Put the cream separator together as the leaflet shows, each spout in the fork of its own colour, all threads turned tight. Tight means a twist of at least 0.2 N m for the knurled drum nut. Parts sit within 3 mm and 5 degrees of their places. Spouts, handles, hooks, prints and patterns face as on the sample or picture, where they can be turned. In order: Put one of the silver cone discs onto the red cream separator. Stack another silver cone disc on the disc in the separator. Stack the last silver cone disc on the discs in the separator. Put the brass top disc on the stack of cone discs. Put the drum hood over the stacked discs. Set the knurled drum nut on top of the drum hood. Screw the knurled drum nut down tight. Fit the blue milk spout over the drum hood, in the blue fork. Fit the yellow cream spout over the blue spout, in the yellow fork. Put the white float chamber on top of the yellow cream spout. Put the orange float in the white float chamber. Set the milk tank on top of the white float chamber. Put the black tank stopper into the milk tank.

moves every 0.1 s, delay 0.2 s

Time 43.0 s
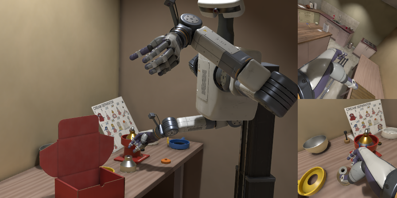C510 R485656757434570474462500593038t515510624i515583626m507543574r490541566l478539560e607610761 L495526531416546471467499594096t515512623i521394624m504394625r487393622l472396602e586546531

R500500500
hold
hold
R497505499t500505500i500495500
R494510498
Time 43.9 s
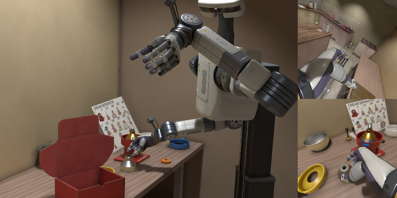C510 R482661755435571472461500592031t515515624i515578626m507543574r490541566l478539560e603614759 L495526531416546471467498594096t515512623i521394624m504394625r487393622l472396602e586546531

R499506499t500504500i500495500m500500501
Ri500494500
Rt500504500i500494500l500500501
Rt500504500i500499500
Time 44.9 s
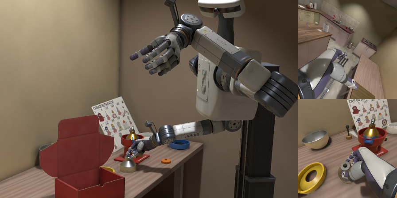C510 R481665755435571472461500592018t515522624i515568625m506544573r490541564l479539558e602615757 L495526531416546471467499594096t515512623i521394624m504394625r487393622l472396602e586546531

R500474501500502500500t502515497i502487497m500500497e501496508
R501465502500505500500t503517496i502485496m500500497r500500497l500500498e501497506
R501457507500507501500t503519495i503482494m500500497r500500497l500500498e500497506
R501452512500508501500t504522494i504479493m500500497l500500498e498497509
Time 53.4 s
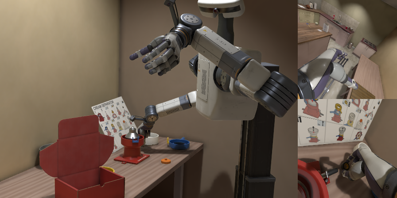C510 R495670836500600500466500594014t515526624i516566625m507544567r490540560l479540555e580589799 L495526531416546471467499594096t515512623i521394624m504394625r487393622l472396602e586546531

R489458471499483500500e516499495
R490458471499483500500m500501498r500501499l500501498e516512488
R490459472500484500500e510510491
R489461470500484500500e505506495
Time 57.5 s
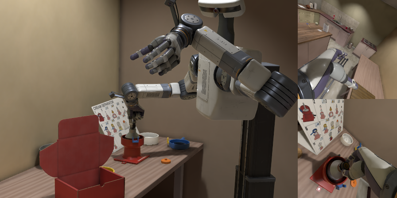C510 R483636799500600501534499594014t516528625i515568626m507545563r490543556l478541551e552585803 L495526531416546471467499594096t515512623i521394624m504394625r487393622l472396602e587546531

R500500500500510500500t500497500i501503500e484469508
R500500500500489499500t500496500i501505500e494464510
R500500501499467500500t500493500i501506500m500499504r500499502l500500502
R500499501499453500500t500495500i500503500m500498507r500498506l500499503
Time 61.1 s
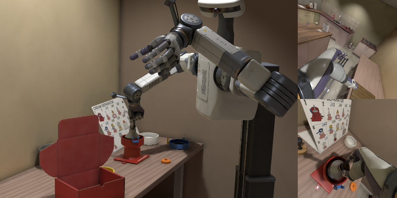C510 R483636799499600499528501596014t515527624i515567625m506544564r490541557l478541552e543555810 L495526531416546471467499594096t515512623i521394624m504394625r487393622l472396602e586546531

R501500500500504499500t500496500i500503500r500499501
R501499500500480500500t500494500i500504500m500500501
R500499500500460500500i500505500m500500505r500500502l500500502
R500499500500448500500i500503500m500500506r499501505
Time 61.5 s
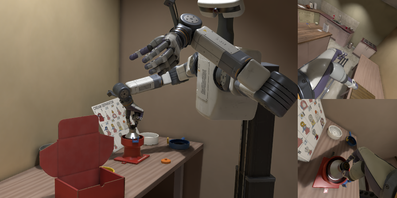C510 R483636799501600500560500580018t515524624i515570625m506544564r490541558l478541553e541566808 L495526531416546471467499594096t515512623i521394624m504394625r487393622l472396602e586546531

R500499501500443500500m500500506l501497504
R500500500500443500500m500500505r500500503l501498503
R500500499500443500500m500500502r500500502l501499503
R500499499499442500500m500500502r500500502
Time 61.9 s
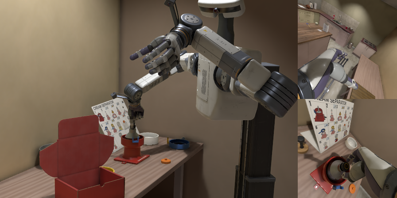C510 R483636800500600501502499600023t515520624i515574625m506544570r490541562l478540555e544547811 L495526531416546471467499594096t515512623i521394624m504394625r487393622l472396602e586546531

R500499500499442500500m500500502r500500502l500500502
R500499500499443500500
R500499500499442500500r500499501l500500502
R501500501499444500500r500499501
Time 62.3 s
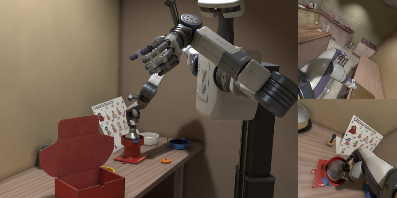C510 R483636799500600501421500561023t515520624i515574625m506543574r490541565l479539558e545519806 L495526531416546471467498594096t515512623i521394624m504394625r487393622l472396602e586546531

R502500502500453500500
R502501502500463500500
R500501501500468500500i500498500
R499500500499469500500t500504500i500495500
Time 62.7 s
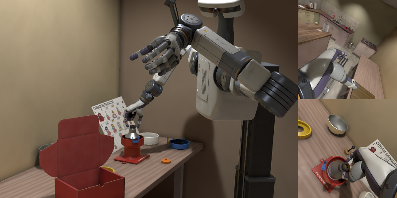C510 R483636799501600501400501492023t515520624i515574625m506543574r490540566l479539560e556523809 L495526531416546471467499594096t515512623i521394624m504394625r487393622l472396602e586546531

R499500499499470500500i500495500
R499500500499485500500t500504500i500494500
R499500499500508500500t500504500i500494500
R500499500500525500500i500499500
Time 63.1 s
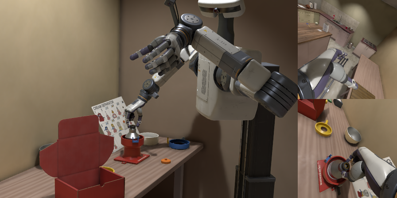C510 R483636799500600500411501455019t515523624i515570626m506543574r490540566l479539560e561530811 L495526531416546471467498594096t515512623i521394624m504394625r487393622l472396602e586546531

R501499500500531500500t500499500i500498499
R500499499500532501500t501504499i501492498m500500499r500500499l500500499
R499500499500533501500t501509498i502486497m500500497r500500497l501500497e474478492
R498500500500542500500t501513497i502483496e473484493
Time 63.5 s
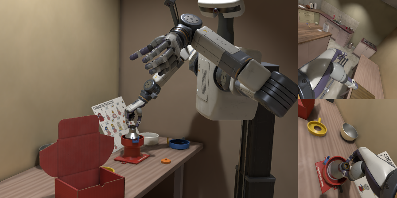C510 R483636799501600500403501478016t515525624i515569626m506543574r490540566l479539560e558525810 L495526531416546471467498594096t515512623i521394624m504394625r487393622l472396602e586546531

R499500501500552500500t502514497i502485496m500500497r500500497l501501497
R501500501501557500500t502516496i502487496m500500497r500500497l501500497
R501500500501557500500m500500497l501500498e488523505
R501501500500557499500m500500497r500500497l500500498
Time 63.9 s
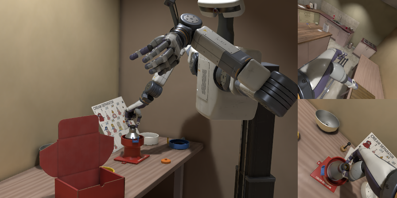C510 R482636799499600500411500546015t515525624i515565625m506543571r490540562l479539556e546520807 L495526531416546471467499594096t515512623i521394624m504394625r487393622l472396602e586546531

R500501500500557499500
R501500500500557500500t502514497m500500497r500501497l500500498
R501500500500558500500
R500501500500557500500t501513497i502485496m500500497r500501498l500501498
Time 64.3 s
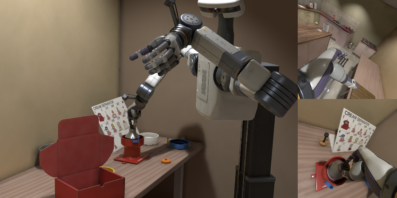C510 R483636799500600500464500593014t515526624i515566625m507544568r490540560l479539554e545533810 L495526531416546471467499594096t515512623i521394624m504394625r487393622l472396602e586546531

R500501499500555499500t500510498i501489497l500501499
R500500499500546499500t500503499i500496499m500500501r500500501l500500501
R500500499501533499500t500499500i500501500
R500500499501518500500t500497500i500503500
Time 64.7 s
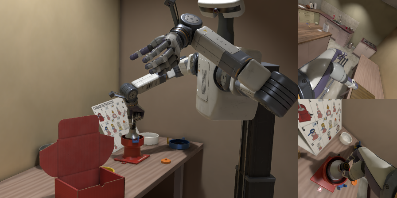C510 R483636799500600500544500590014t516526624i515566625m507544564r490541557l479540552e542561809 L495526531416546471467499594096t515512623i521394624m504394625r487393622l472396602e586546531

Rt500495500i501505500
Rt499495500i500505500m500500504r500500502l500500502
Rt500497500m500500506r500500504l501499503
Rt499499500m500500506
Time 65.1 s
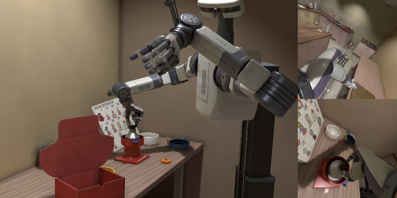C510 R483636799500600500570500572020t516522624i516571626m507544566r490541559l479540554e540569807 L495526531416546471467498594096t515512623i521394624m504394625r487393622l472396602e586546531

Rm500500504l501499503
Rr500500502l500500502
R500500501
Rm500500501r500500502l500500501
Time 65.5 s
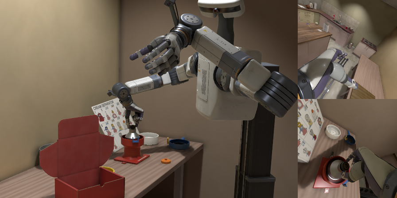C510 R483636799500600500569500572024t515520624i515574626m507543573r490540563l479538557e540569807 L495526531416546471467499594096t515512623i521394624m504394625r487393622l472396602e586546531

Rr500500502l500500501
hold
Rl500501501
hold
R500500500500494500500
R500500499500483500500
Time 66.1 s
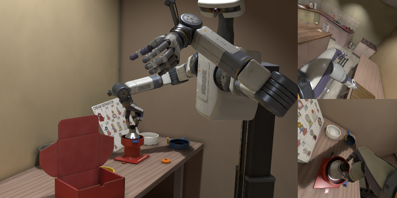C510 R483636799500600500569500572024t515520624i515574626m507543574r491540565l479539559e540569807 L495526531416546471467499594096t515512623i521394624m504394625r487393622l472396602e586546531

R500499499500468500500
R500499500500454500500
R500499500500447500500
R500499499500444500500
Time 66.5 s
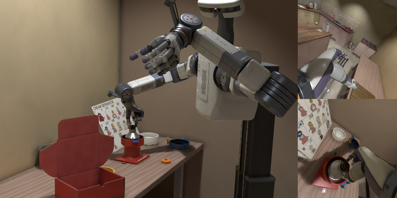C510 R483636799500600500542500591024t515520624i515574626m507543574r491540566l479539560e543559810 L495526531416546471467499594096t515512623i521394624m504394625r487393622l472396602e586546531

R499499499500443500500
R499500500499443500500
R500500500499444500500
R500499500500444500500
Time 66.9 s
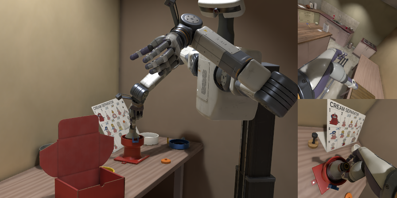C510 R483636799500600501473499596024t515520624i515574626m507543574r491540566l479539560e544537810 L495526531416546471467499594096t515512623i521394624m504394625r487393622l472396602e586546531

R500499500500442500500
R500499501499443500500
R501500501499448500500
R501500502499457500500
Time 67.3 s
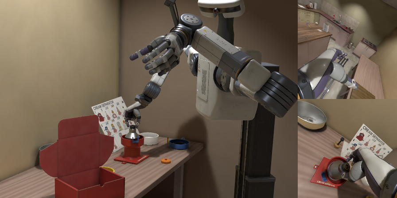C510 R483636799500600501407500536024t515520624i515574626m507543574r491540566l479539560e548518806 L495526531416546471467498594096t515512623i521394624m504394625r487393622l472396602e586546531

R500501502500464500500
R499501501500466500500t500504501i500494500
R499500499499468500500
R499499499499478500500t500505500i500494500
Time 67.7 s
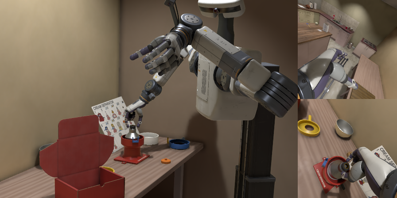C510 R483636799501600501402501481024t515520624i515574626m507543574r491540566l479539560e557524809 L495526531416546471467498594096t515512623i521394624m504394625r487393622l472396602e586546531

R499500499499499500500t500506500i500494500
R500500500500519500500t500506500i500499500
R500499500500530500500t500503499i500497499
R500499499500533500500t501507498i501491498m500500498r500500499l500500499
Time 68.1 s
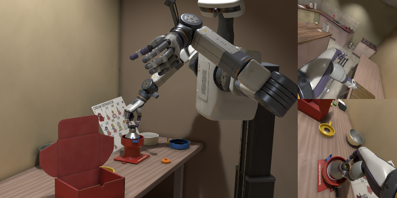C510 R483636799500600500409500458016t515525625i515567626m507543574r491540566l479539560e560529811 L495526531416546471467499594096t515512623i521394624m504394625r487393622l472396602e586546531

R499500499500534501500t502512497i502485496m500500497r500500497l500500497e477479493
R498500500500542501500t502514496i502483495m500500497l501500497
R498499500500551500500t503516496m500500497r500500497
R499500500500556500500m500500497r499500497l501501498
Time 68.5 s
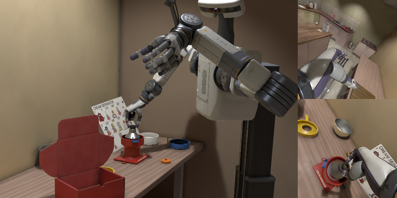C510 R483636799500600500400500498014t514526624i516567626m507543572r491540564l479539558e554521808 L495526531416546471467499594096t515512623i521394624m504394625r487393622l472396602e586546531

R500500500501557500500i502486496m500500497l500500498
R500500500501558500500m500500497r500500497l500500498
R500500500500557499500m500500497l500500498
R500500499500558500500m500500497r500501497l500501498
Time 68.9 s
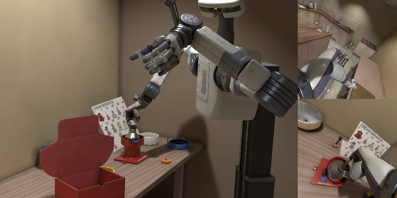C510 R483636799499600500427499569014t514525624i515565625m507544569r490540561l479540555e545523808 L495526531416546471467499594096t515512623i521394624m504394625r487393622l472396602e586546531

R500500499500558500500
R500500499500557500500m500501497l500501498
R499500499500556500500t501513497i501487497m500501498r500501499
R499500499500548499500t500506499i500495499m499500500l501500500
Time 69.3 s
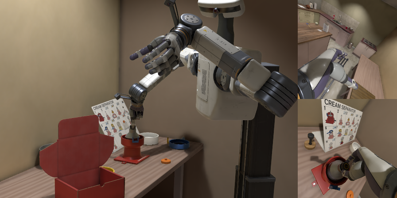C510 R483636799500600500502500600014t515526624i516566626m507544565r490541558l478541553e544547811 L495526531416546471467499594096t515512623i521394624m504394625r487393622l472396602e586546531

R500500499500535499500t500499500i500501500m500499502r500500501l500499501
R500500499500512500500t500497500i501502500r500499501
R500500499500488500500t500495500i501504500l500500501
R500500500500465500500t500494500i500506500m500500504r500500502l500500502
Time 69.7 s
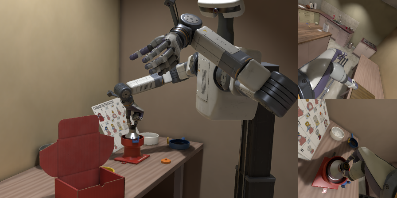C510 R483636799501600500564500577015t515526625i515568626m506544564r490542557l479541552e540567807 L495526531416546471467499594096t515512623i521394624m504394625r487393622l472396602e586546531

R500500500500451500500t500496500i500505499m500500506r500499504l501498503
R500499500500445500500i499502499m500500506l501498503
R500499500500443500500m500500505r500498503l501499503
R500499500500442500500r500500502
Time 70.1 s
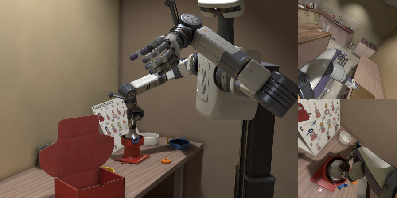C510 R483636799500600500529500596023t515520624i516574626m507543569r490540560l478540554e543558810 L495526531416546471467499594096t515512623i521394624m504394625r487393622l472396602e586546531

R499499499499442500500r500500502l500500502
R499499499499442500500t500501500r500500502
R500499500499443501500r500500502l500500502
R500500501499443501500
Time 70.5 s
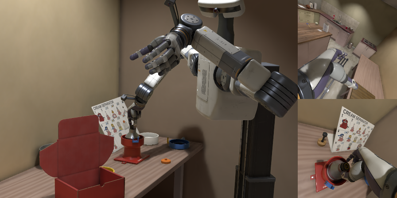C510 R483636799501600501449499586024t515520624i515574625m507543574r491539563l479539558e544529809 L495526531416546471467499594096t515512623i521394624m504394625r487393622l472396602e586546531

R500500501499443500500l500501501
R501500501500448500500r500501501
R502500502500454500500
R501501501500459500500t500505500i500496500e527527509
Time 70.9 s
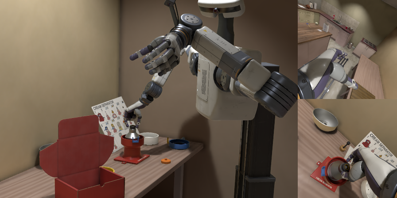C510 R482636799500600500402500521023t515520624i515574625m507543574r491539565l479539559e549519807 L495526531416546471467498594096t515512623i521394624m504394625r487393622l472396602e586546531

R500501500499465500500
R498500499499472500500t500505500i500496500
R499500500500494500500t500505500i500496500m499500501
R499500500500516500500t500499500i500496500
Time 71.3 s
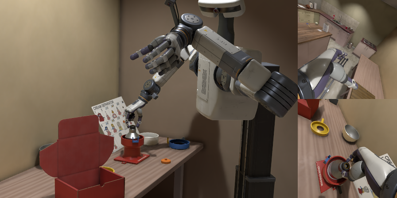C510 R483636799500600500408500461018t515524624i515571625m507543574r491540566l479539560e559528810 L495526531416546471467498594096t515512623i521394624m504394625r487393622l472396602e586546531

R500499499500532500500i500496500
R500499499500539500500t500503499i500499500
R499499499500543500500t501509498i501495499m500501499r499500499l500500499
R498500500500548501500t501514497i501489497m500500497r500500497l501500497e476488494
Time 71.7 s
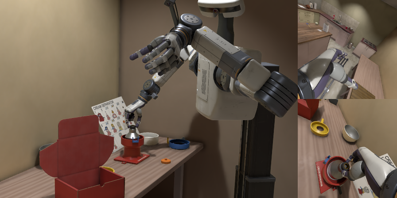C510 R483636799500600500402500481017t515524625i515568625m506543574r491540566l479539560e556523809 L495526531416546471467499594096t515512623i521394624m504394625r487393622l472396602e586546531

R498501501500554501500t502516496i502486496r500500497
R499500501500557500500i501488497m500500497r500500497
R500500501500557499500t502517496m500500497r500500497l501500498
R500501501501558499500t502516496m500500497r500500497l500500498
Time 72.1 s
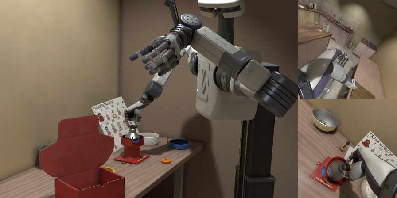C510 R483636799499600500409499541014t514525624i515566625m506543572r490540564l479539557e549520807 L495526531416546471467499594096t515512623i521394624m504394625r487393622l472396602e586546531

R500501500501557499500m500500497r500500497l500500498
R500500500500557500500m500500497r500500497l500500498
R501501500500557500500
R501501500500558499500i502487496m500500497r500501498l500501498
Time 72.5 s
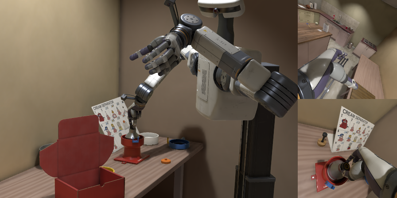C510 R483636799500600500469500595014t515526624i515567625m506543568r490540560l479539555e546537811 L495526531416546471467498594096t515512623i521394624m504394625r487393622l472396602e586546531

R501500500500554499500t500509498i501491498m500500499
R500500499500543499500t499502500i500498500m500500501r500500501l500500501
R500500499501526499500t499498500i500502500
R501500499501501500500t499496500i500503500
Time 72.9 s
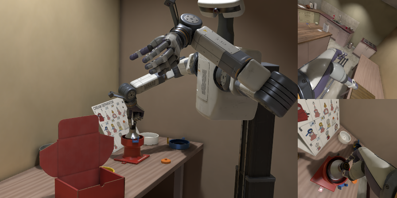C510 R483636799500600500548500588014t516527624i515567625m506543565r491541558l479540552e541561809 L495526531416546471467499594096t515512623i521394624m504394625r487393622l472396602e587546531

R500500500500478500500t500495500i500504500
R500500501500459500500t500496500
R500500501500448500500m500500502r500500502l500500501
R500500500500442500500m500500505l501499502
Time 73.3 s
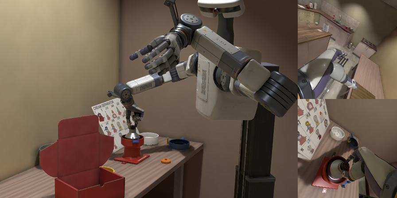C510 R483637799501600500549500587020t515522624i515572625m506543567r491540559l479540554e542560809 L495526531416546471467499594096t515512623i521394624m504394625r487393622l472396602e586546531

R500499500499442500500m500500506l501498503
R500499500499442500500r500500502e508436496
R499499499500443501500l500500502
R499499499499443501500m500501502r499500502
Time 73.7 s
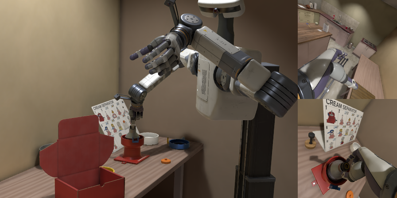C510 R483637799501600500470500595022t515521624i515573626m506543572r491540561l479538556e546535810 L495526531416546471467499594096t515512623i521394624m504394625r487393622l472396602e586546531

R500499500499442500500r499500502
R500499501499443500500m500500501r500500502l500500501
R501500501500444500500r500500502l500500501
R502500502500446500500l500500501
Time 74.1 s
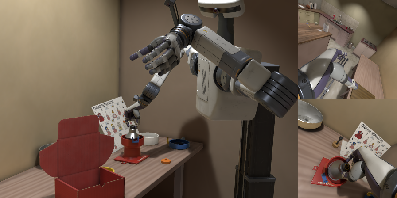C510 R482636799500600500414500551023t515521624i515573626m506544574r490540564l479539558e548522808 L495526531416546471467498594096t515512623i521394624m504394625r487393622l472396602e586546531

R501501501499450500500t500505500i500495500
R500500501499458500500i500494500
R499500500499467500500i500494500e503517504
R499500500500481500500t499504500i500494500
